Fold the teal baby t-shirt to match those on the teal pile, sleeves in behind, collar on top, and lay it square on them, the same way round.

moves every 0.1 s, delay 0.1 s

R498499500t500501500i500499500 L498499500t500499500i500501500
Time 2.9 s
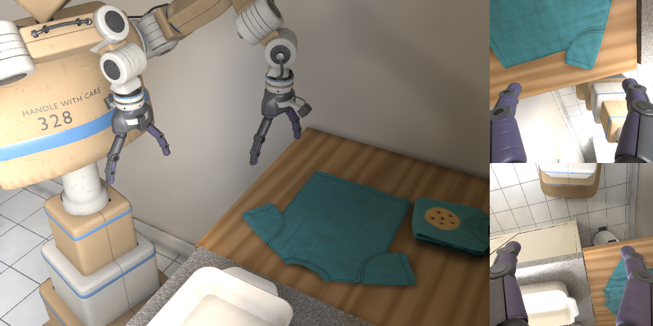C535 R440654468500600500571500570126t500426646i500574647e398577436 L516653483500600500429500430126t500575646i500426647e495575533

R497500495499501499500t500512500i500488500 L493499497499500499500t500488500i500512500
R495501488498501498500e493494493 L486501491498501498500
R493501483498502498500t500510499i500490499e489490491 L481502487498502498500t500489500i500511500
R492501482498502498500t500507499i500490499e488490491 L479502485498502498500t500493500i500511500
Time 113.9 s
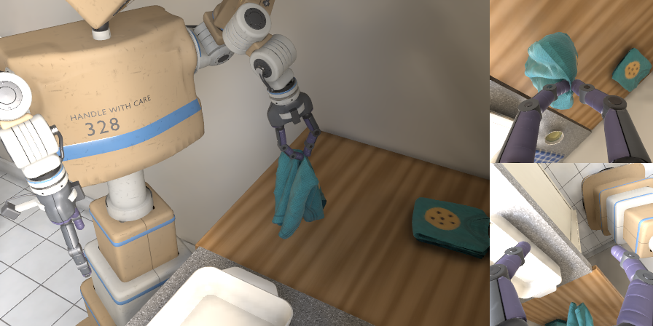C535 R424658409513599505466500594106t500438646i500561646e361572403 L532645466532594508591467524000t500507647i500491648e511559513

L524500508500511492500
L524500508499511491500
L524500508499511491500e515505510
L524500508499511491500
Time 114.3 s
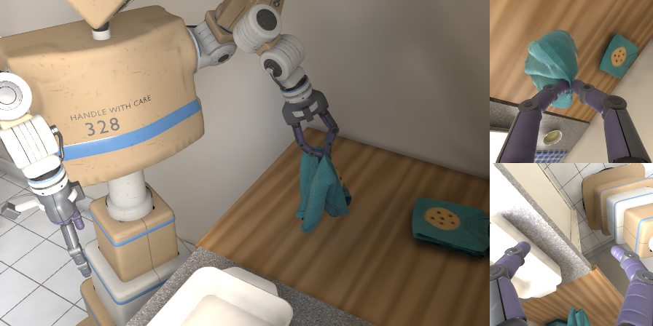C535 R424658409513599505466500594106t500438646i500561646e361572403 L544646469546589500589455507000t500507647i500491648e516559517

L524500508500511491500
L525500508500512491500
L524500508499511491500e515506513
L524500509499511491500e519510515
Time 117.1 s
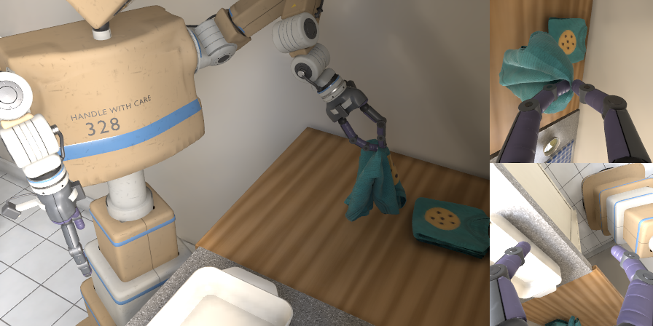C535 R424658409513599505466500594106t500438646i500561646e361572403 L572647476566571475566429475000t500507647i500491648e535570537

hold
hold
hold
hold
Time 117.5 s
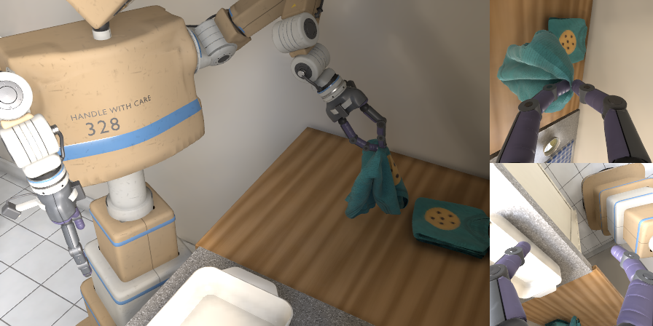C535 R424658409513599505466500594106t500438646i500561646e361572403 L572647476566571475566429475000t500507647i500491648e535570537

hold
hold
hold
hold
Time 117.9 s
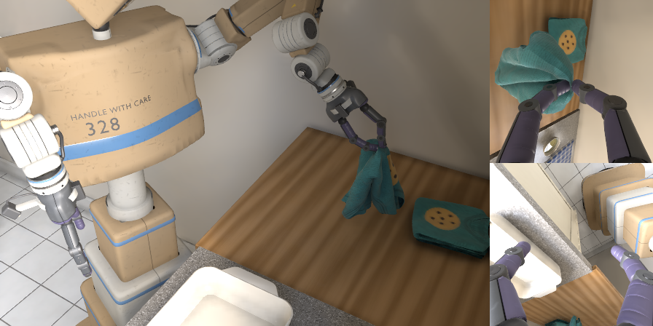C535 R424658409513599505466500594106t500438646i500561646e361572403 L572647476566571475566429475000t500507647i500491648e535570537

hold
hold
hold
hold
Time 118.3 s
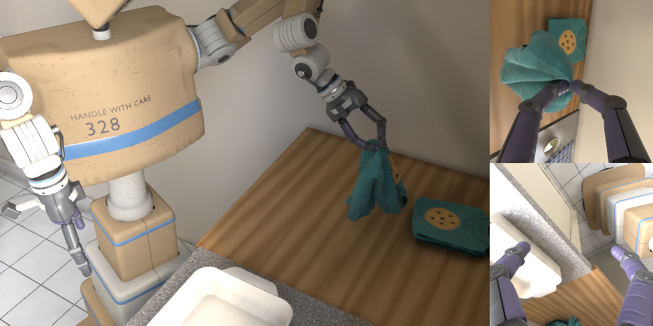C535 R424658409513599505466500594106t500438646i500561646e361572403 L572647476566571475566429475000t500507647i500491648e535570537

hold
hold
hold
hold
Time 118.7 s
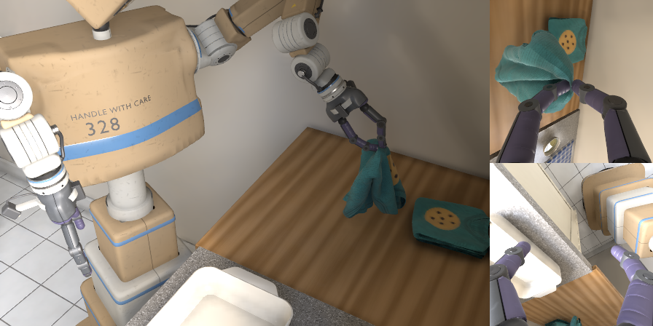C535 R424658409513599505466500594106t500438646i500561646e361572403 L572647476566571475566429475000t500507647i500491648e535570537

L506504508500497500500
L513509514500493500500
L517513518500491500500
L513514517500490500500
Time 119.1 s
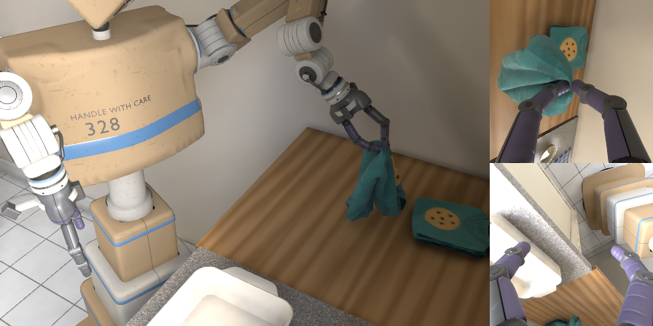C535 R424658409513599505466500594106t500438646i500561646e361572403 L576651480568571481568430481000t500507647i500491648e537573538

L489515507500488499500
L463515496500487499500
L448514488500486500500e467491431
L446514487500486500500e453488431
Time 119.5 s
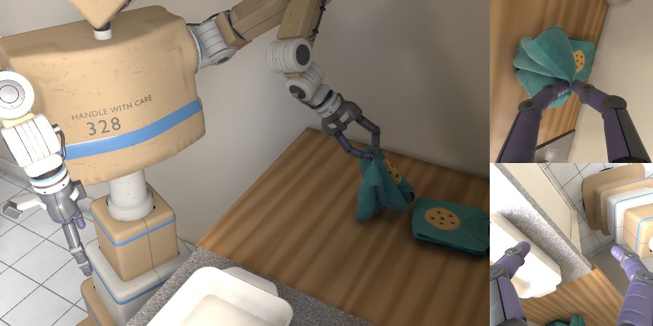C535 R424658409513599505466500594106t500438646i500561646e361572403 L566658480570571493570429494000t500507647i500491648e531572519

L447514489500485501500e450494438
L450515490500485502500e454501451
L452519491500486503500e458509457
L458521492500487503500e468515466
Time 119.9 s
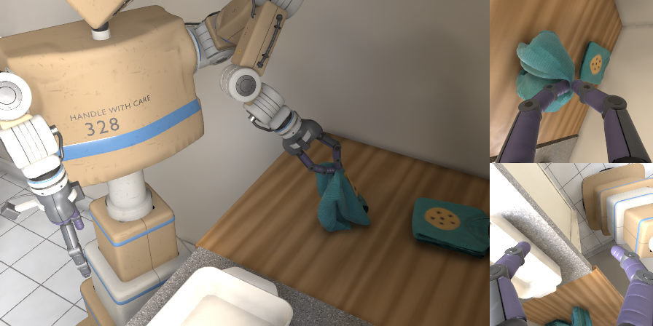C535 R424658409513599505466500594106t500438646i500561646e361572403 L542667475569572510571431511000t500507647i500491648e510571496

L474514495500491502500
hold
hold
hold
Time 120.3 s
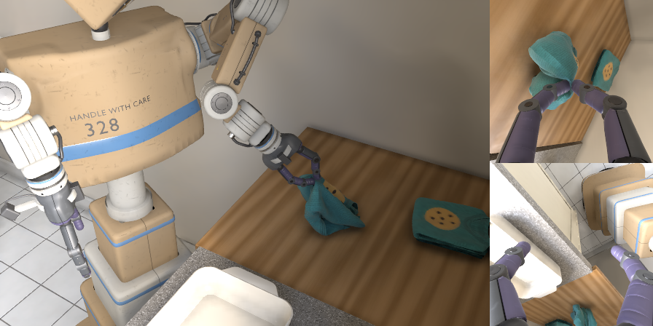C535 R424658409513599505466500594106t500438646i500561646e361572403 L537669474567573514571431515000t500507647i500491648e505575491

hold
hold
hold
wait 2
L489510499499500504500
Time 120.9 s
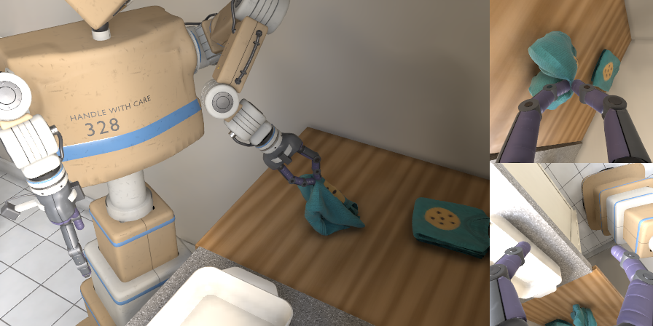C535 R424658409513599505466500594106t500438646i500561646e361573403 L537669474567573513571432515000t500507647i500491648e506575491

L477521497498500508500
L471524495498500510500
L468523494498500511500
L465522495498500512500
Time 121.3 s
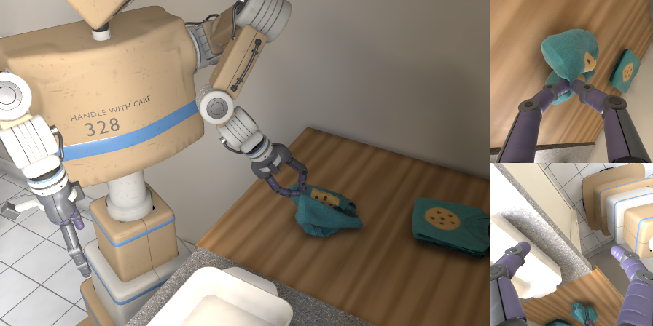C535 R424658409513599505466500594106t500438646i500561646e361573403 L526679472557581512580442516000t500507647i500491648e506579488

L462520494497500512500
L458518493497500511500e495509492
L460515493498500510500e491508491
L475508496e495506494
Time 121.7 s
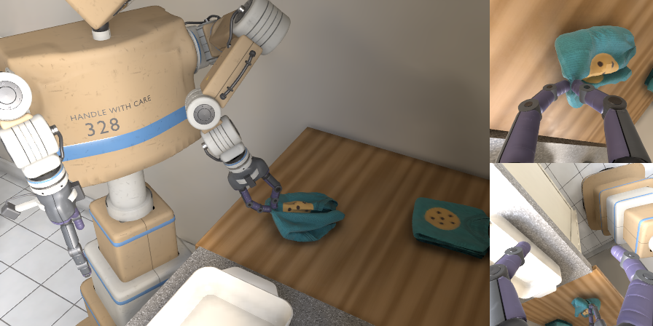C535 R424658409513599505466500594106t500438646i500561646e361572403 L507688468542590509588457518000t500507647i500491648e504583485

L491502500
hold
hold
hold
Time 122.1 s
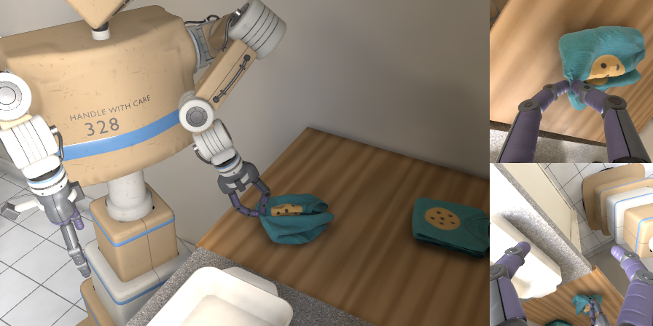C535 R424658409513599505466500594106t500438646i500561646e361572403 L506689468542590509589457518000t500507647i500491648e504584484

hold
hold
L497504501499500502500
L494510500499500504500
L493513500499500504500
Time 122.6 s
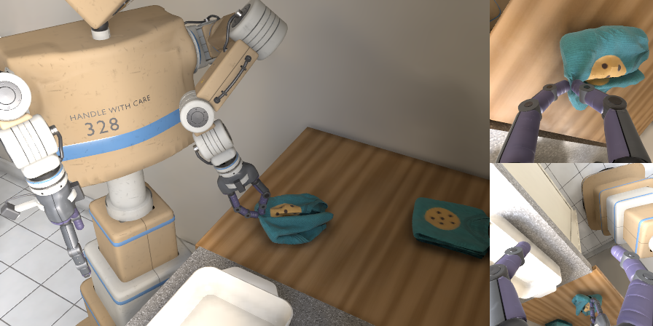C535 R424658409513599505466500594106t500438646i500561646e361572403 L505691468539592508590460518000t500507647i500491648e505586484

L493513500499500504500
L493512500499500504500
L494511500499500504500
L496507501
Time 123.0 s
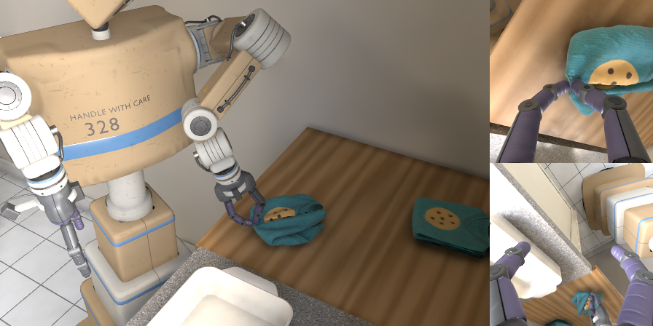C535 R424658409513599505466500594106t500438646i500561646e361572403 L502696467534594507592465519000t500507647i500491648e506590483

hold
hold
hold
L500498501t500466476i500547462
L499497501499500501500t500483488i500529481
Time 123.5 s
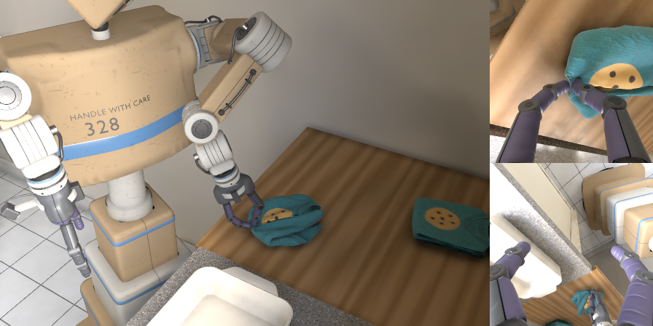C535 R424658409513599505466500594106t500438646i500561646e361572403 L501697467533594507592466519000t500507647i500491648e506590482

L498496501499500502500t500508497i500498496
Lt500521499i500481499
L499497501500500502500t500522500i500476500
L498496502499500502500
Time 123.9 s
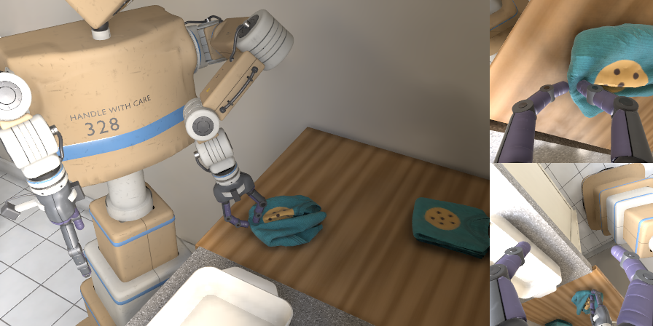C535 R424658409513599505466500594106t500438646i500561646e361572403 L500696467531595506593469519036t500528646i500475646e508589483

L497491504496501502500t500505500i500492500
L496485505493502503500
L496482506491503503500t500498500i500501500
L497483508492502503500
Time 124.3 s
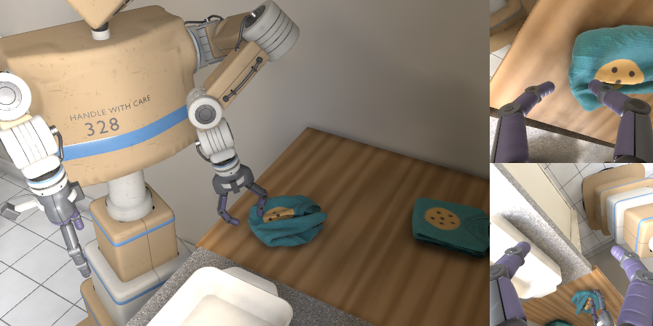C535 R424658409513599505466500594106t500438646i500561646e361572403 L499691468528596497595473519043t500530646i500471646e511584488

L498483516495501504500e512483518
L499482525497500505500
L499481530499500505500
L499483529500500504500
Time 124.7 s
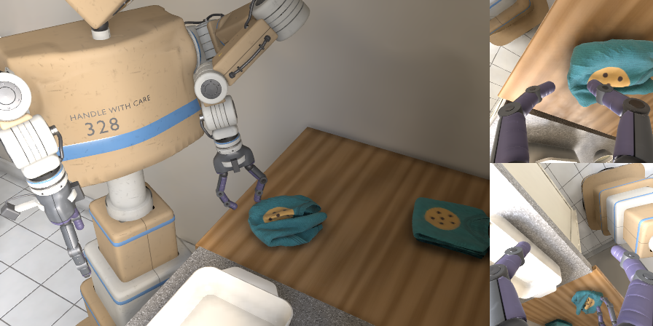C535 R424658409513599505466500594106t500438646i500561646e361572403 L498684477521597491596481519041t500529646i500471646e517577497

L499489518
L499496507500500501500
hold
hold
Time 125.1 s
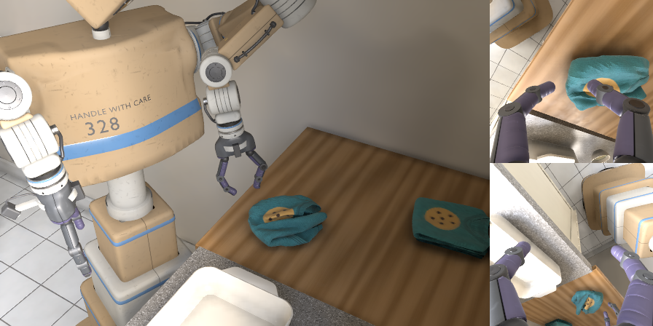C535 R424658409513599505466500594106t500438646i500561646e361572403 L498682481519598491597483519041t500529646i500471646e519575501

L500499501
L500498501
L500498500 B500500502
L499499498500501500500 B500500504
L499500498 B500499506
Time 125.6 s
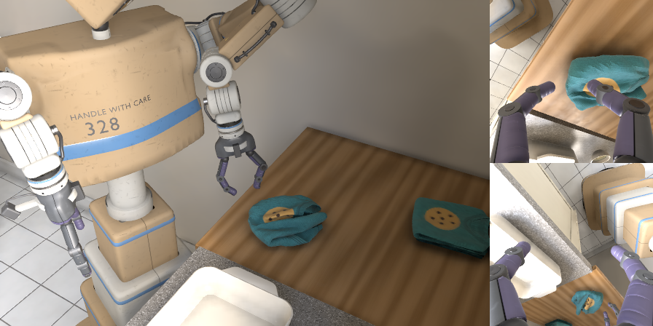C535 R424658409513599505465500594106t500438646i500561646e362572403 L498681481519598491597483520041t500529646i500471646e519575501

L499499497500502500500 B499499508
L499499496500502500500 B499499509
L498499496500502500500 B499500510
L499499495500502500500 B499499512
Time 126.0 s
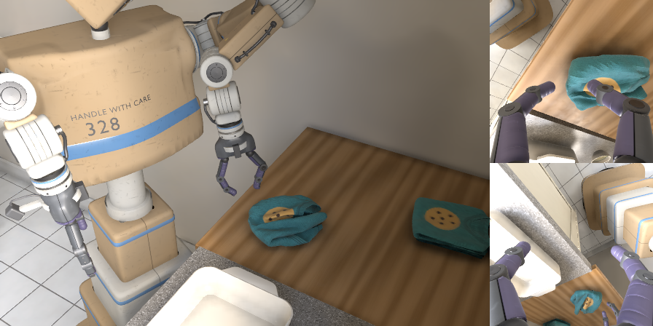C535 R426658410513599505463500593106t500438646i500561646e364572401 L498682481519598491597483519041t500529646i500471646e519575503

L499499493500503500500 B499499514
L498499493500503500500 B500499515
L497499492499503500500 B499499516
L498499492499504500500 B499499517
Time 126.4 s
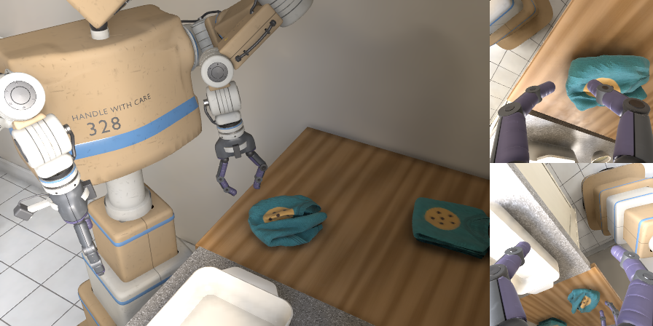C535 R430658410513599506459500591106t500438646i500561646e368572399 L498682481519598492597483520041t500529646i500471646e518576506

L498498492500504500500 B499499518
L498499490500504500500 B499499520
L498499489500504500500 B499498521
L497499489500504500500 B499498522
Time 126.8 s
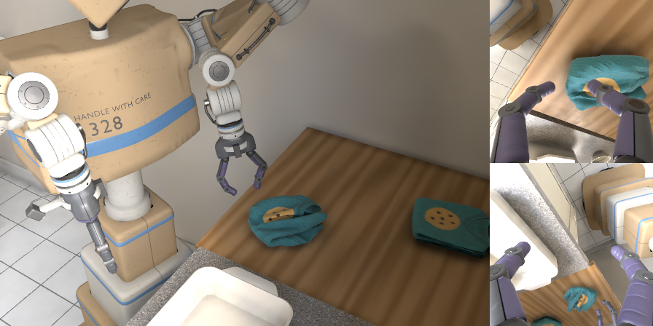C535 R435658411513599506454500589106t500438646i500561646e374572396 L498682481519598492597483519041t500529646i500471646e516576510

L497499489499505500500 B498498522
L497499489499505500500 B498499523
L497498489500505500500 B499499523
L497499489500505500500 B499498524
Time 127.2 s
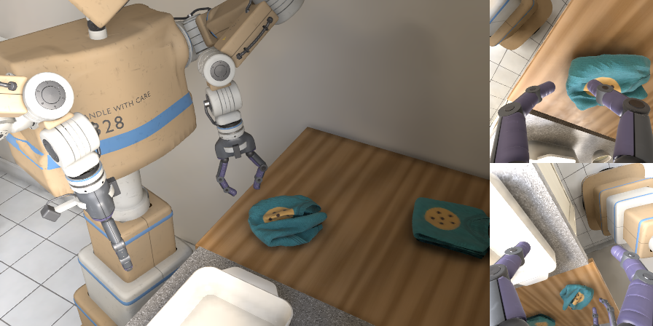C535 R440658412512599507448500586106t500438646i500561646e381572394 L498681481519598491597483519041t500529646i500471646e514577515

L497499487500505500500 B498498525
L497499487499504500500 B498498524
L497499488499505500500e495500494 B499498524
L497499488500505500500 B499498525
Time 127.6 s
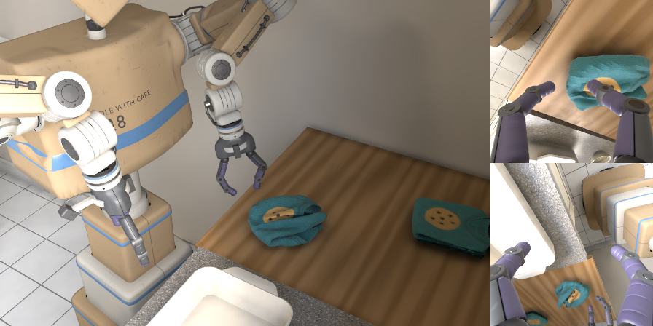C535 R447658414512599508441500581106t500438646i500561646e388572391 L498682481519598491597483519041t500529646i500471646e510578519

L498499488500505500500 B499498525
L497499488499505500500 B498498525
L497498488499505500500 B498499524
L497498489500505500500 B499499523
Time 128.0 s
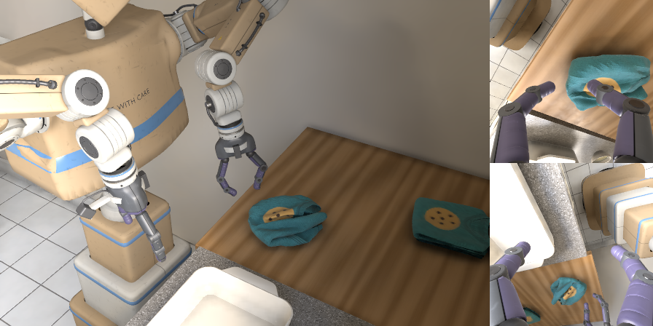C535 R453658417511599509436500576106t500438646i500561646e396572389 L498681481519598491597483519041t500529646i500471646e506578523

L497499489500505500500 B499498523
L497499488500504500500 B499498523
L497499489500504500500 B499498522
L498499490499504500500 B498499521
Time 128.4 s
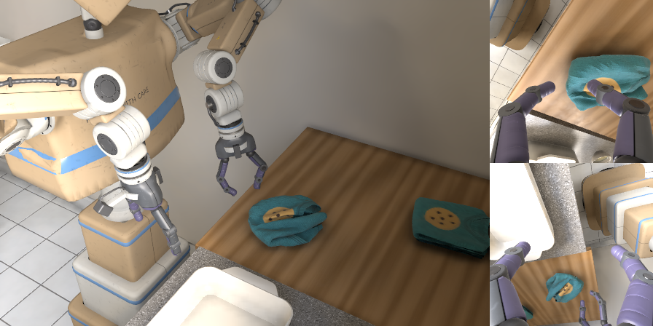C535 R457658419510599510431500572106t500438646i500561646e404572388 L498681480519598492597483519041t500529646i500471646e502579526

L498499491499504500500 B498499521
L497499491500504500500 B499499520
L497499491500504500500 B499498518
L498499491500503500500 B499498516
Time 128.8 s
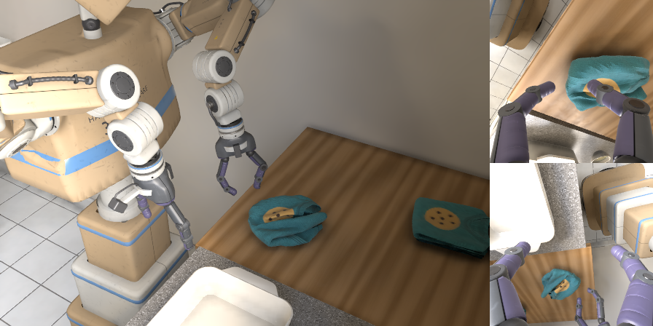C535 R462658422510599510427500568106t500438646i500561646e410572387 L498682481519598492597483519041t500529646i500471646e499580528

L498498492499503500500 B499499516
L498498494499503500500 B499499515
L498499496499503500500 B499499513
L498499495500502499500 B500499511
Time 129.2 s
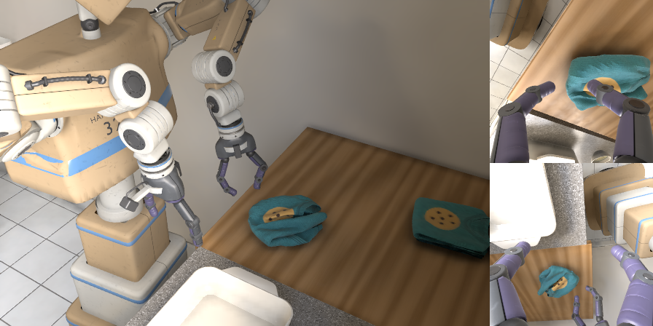C535 R465658424509599511424500565106t500438646i500561646e415572387 L498681481519598491597483519041t500529646i500471646e496581530

L498499495500502499500 B500500510
L499499496500502500500 B499500508
L499498498 B499499507
L498498500 B500499505
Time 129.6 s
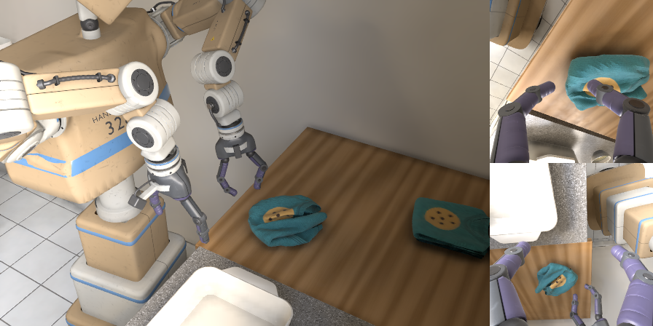C535 R467658425509599511422500563106t500438646i500561646e417572387 L498682481519598492597483519041t500529646i500471646e495581530

L498499500500501500500 B500500504
L499499500
L500499501
hold
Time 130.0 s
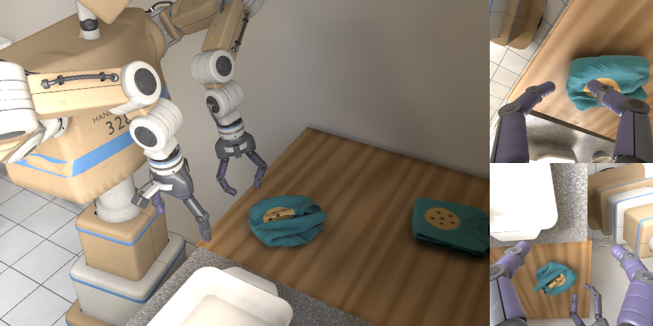C535 R468658425509599511421500562106t500438646i500561646e418572387 L498681481519598492597483519041t500529646i500471646e494581531

hold
hold
R508501507500492498500t500514500i500488500 L501498501500501500500
R516503512501485496500 L502498500500503500500
R520505514501482496500i500488500 L503498500500504500500
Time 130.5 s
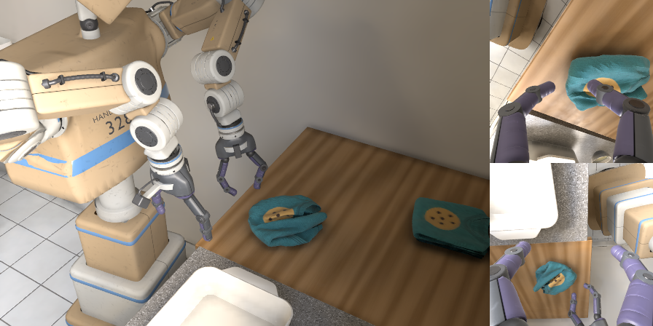C535 R470659427510599512417501556093t500446647i500555647e421573388 L498681480519598492597483518041t500529646i500471646e494581531

R520504514501481496500i500488500 L503499500500504500500
R520504514501481495500t500502499i500488500 L503498500499503500500
R519504514501482495500t500503500i500488500 L503498500499503500500
R520504514501482495500t500507500i500488500 L503498500500504499500
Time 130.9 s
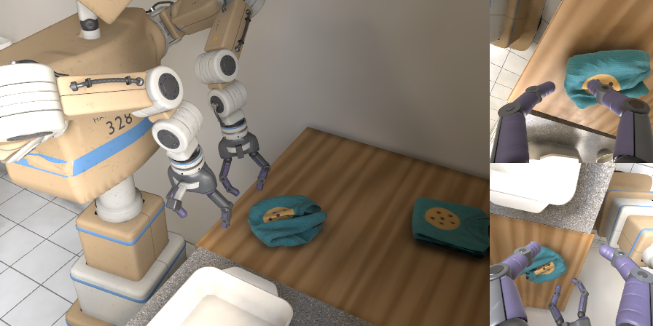C535 R479661432512598517405506531071t500453646i500541646e428575391 L500681480518598490598483513041t500529646i500471646e495581532

R520504514501482495500t500509500i500489500 L503498500500504499500
R520504513501482495500t500509500i500495500 L503498500500504500500
R519504513501482495500t500512500i500496500e515503512 L503498500500503500500
R520504513500482495500t500504500i500493499 L502498500500503500500
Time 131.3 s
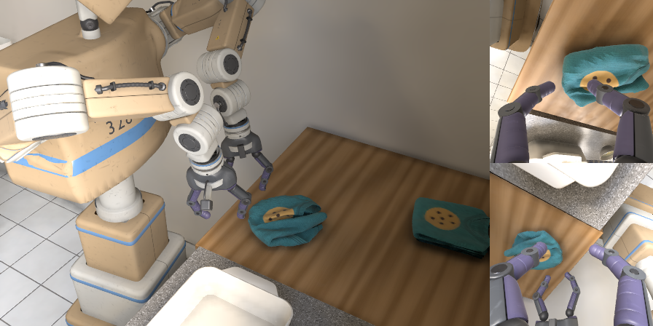C535 R488664438513597522401512504051t500463646i500530647e435577396 L502681479518598489598483507041t500529646i500471646e495581532

R520505514500482495500t500514497i500476493 L502499500500503500500
R520511516501483497500t500505499i500495499 L502500501499502500500
R519517518501485498500t500502500i500506501 L501502501
R519520519500486499500 L501503501
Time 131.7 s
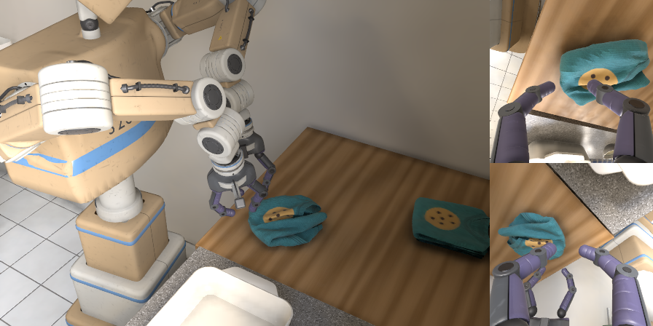C535 R497668444511596526404517479027t500474645i500517644e443580402 L503681479518598488598483504041t500529646i500471646e496582532

R520521519500486499500t500498501i500508502 L501503501
R520520519500485499500 L501502502
R519520518500486499500 L500502502
R519520518500486499500 L500502501
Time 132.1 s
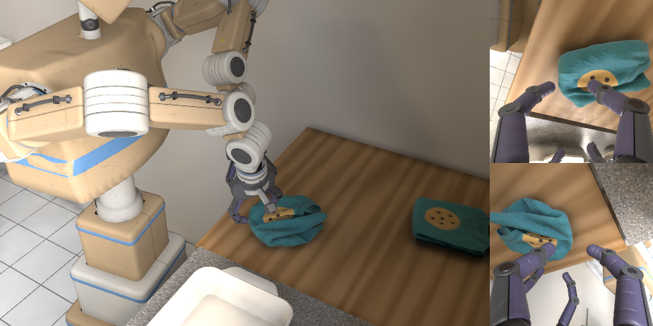C535 R506677451506596528411517458040t500471646i500528647e453588413 L504683479518598488598483504041t500529646i500471646e496583532

R518519517500487499500 L500503501
R511511512500492499500 L500501501
hold
hold
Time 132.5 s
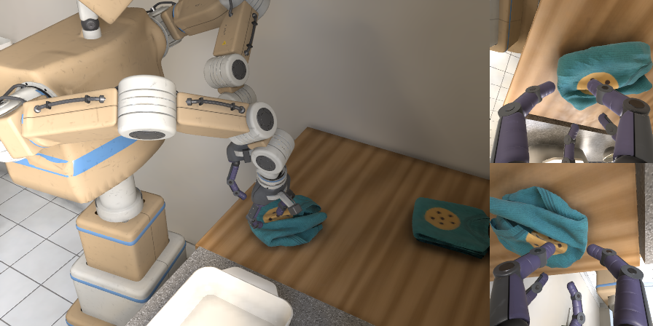C535 R513684457501596528418517445040t500471646i500528647e458594422 L504684479518598488598483504041t500529646i500471646e497583532

R498498499500500500500
hold
hold
hold
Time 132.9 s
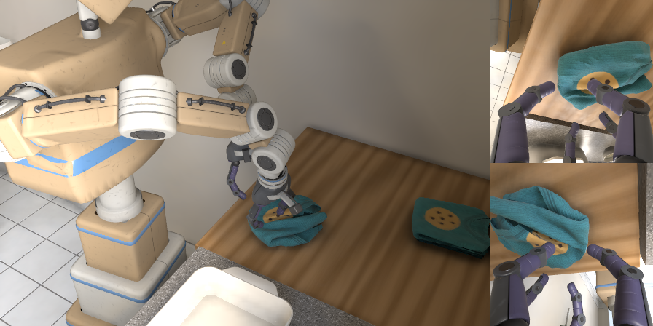C535 R512684457501596528418517445040t500471646i500528647e458594422 L504684479518598488598483504041t500529646i500471646e497583532

hold
hold
R498499499 L498499501
hold
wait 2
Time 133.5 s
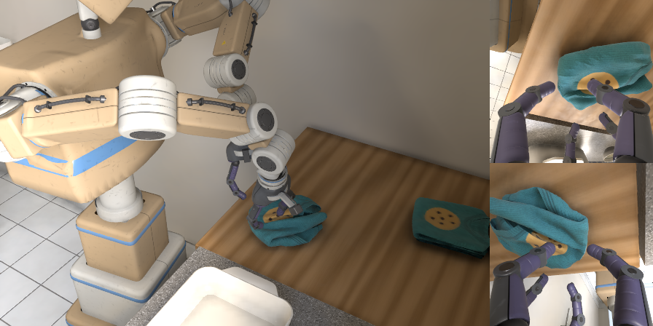C535 R512684457501596528418517445040t500471646i500528647e458594421 L504684479518598488598483504041t500529646i500471646e497583532

R498507502500501500500 L499507501
R497516502500503500500 L499516501
R497519501500504500500 L499519501
R497518501500503500500e504519497 L499518501
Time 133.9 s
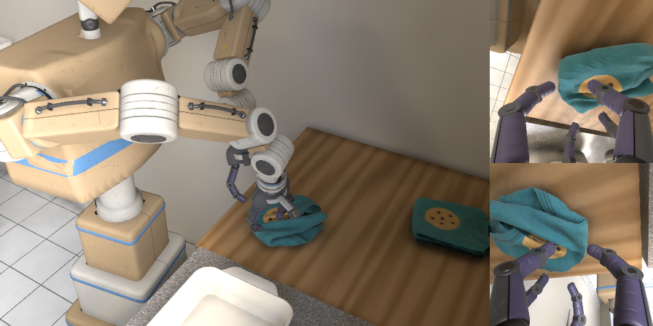C535 R512689457502596528417517447040t500471646i500528647e459598421 L504689479518598488598483504041t500529646i500471646e498588530

R498514501500502499500e503516498 L499514501
R498510501e502512500 L499510501
R498508500 L499508501
R499508500 L499508501
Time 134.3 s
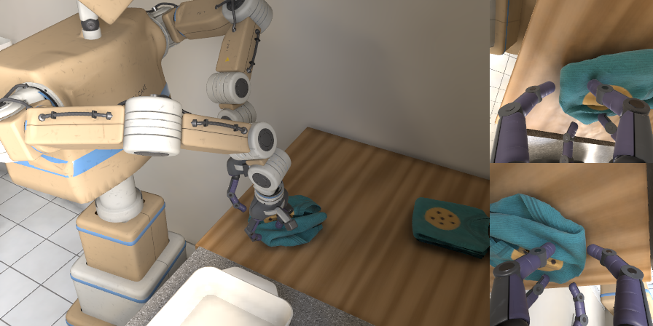C535 R512695457503596528416518449040t500471646i500528647e460603420 L504695479518598488598483504041t500529646i500471646e499592529

R499508500 L499508501e504512498
R499507501 L499508501e505513499
R499504501 Le504510500
L499501501
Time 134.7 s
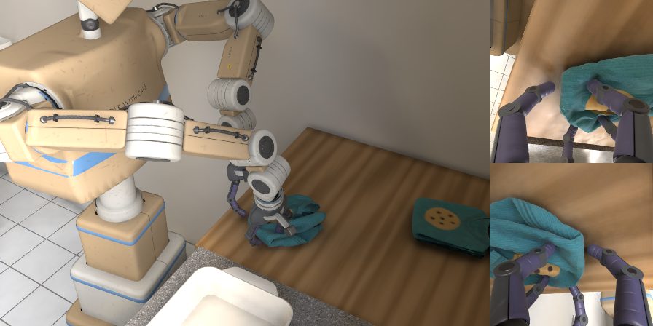C535 R512699457503596528416518449040t500471646i500528647e460605420 L504699479518598488598483504041t500529646i500471646e500596529

hold
hold
R499499501t500502500i500498500 Lt500499500i500502500
R500499502t500505500i500495500 L501499501t500496500i500504500
Li500504500
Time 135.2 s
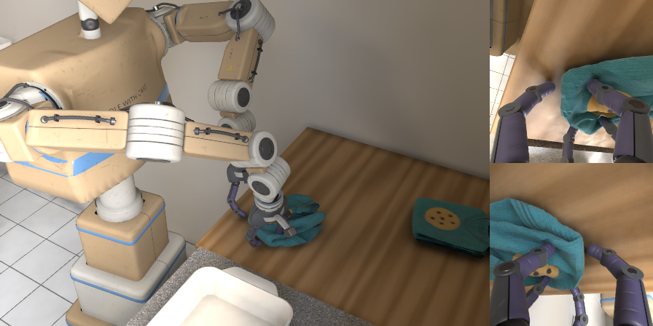C535 R512699457503596528416518449039t500472646i500527647e460605420 L504699479518598488598483504040t500528646i500472646e500596529

R500499502t500505500i500495500 L501499501t500496500i500504500
R501499501t500505500i500495500 L501499500t500496500i500504500
R501500501t500505500i500495500 L501499500t500496500i500504500
Rt500505500i500495500 L501499501t500496500i500504500
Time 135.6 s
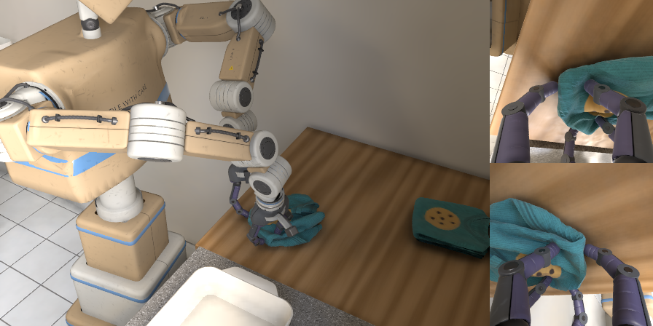C535 R513699458503596528416518449026t500478646i500521647e461606421 L505699479518598488598483504030t500523646i500477646e500596529

R500499502t500505500i500495500 Lt500496500i500504500
Rt500505500i500495500 L501500501t500496500i500504500
R500499501t500505500i500495500 L501500501t500496500i500504500
R500500501t500506500i500495500 L501499501t500496500i500504500
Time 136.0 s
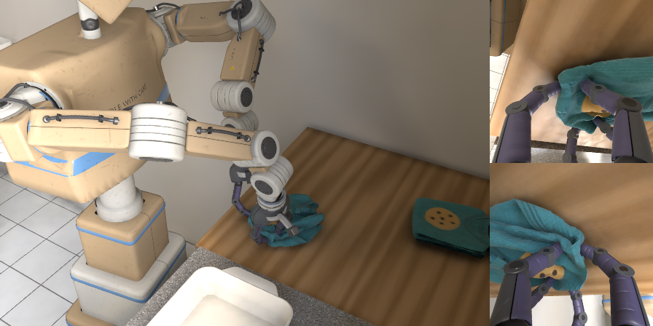C535 R513699458503596528416518449015t500484646i500515647e461606422 L506699479518598488598483504020t500519646i500482646e501596530

R500500502t500506500i500495500 L501499501t500495500i500504500
R500500502t500506500i500494500 Lt500495500i500504500
Rt500507499i500494499 L500500500t500495500i500499500
Rt500502499i500493499 L500500500t500495500
